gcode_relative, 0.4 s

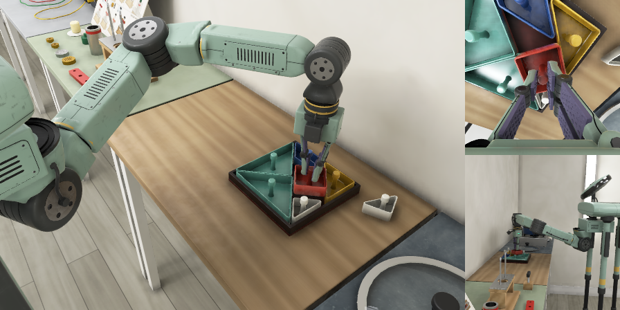R 676 -272 88, 0 0 -100, 27 -96 0, 14. Base. Camera 79 -567 635, 59 52 -62, 65 -76 -1

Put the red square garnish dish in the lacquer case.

G91 G1 X-1.4 Y-1.2 Z-6.9 A0.0 B0.0 C0.0 S0.6
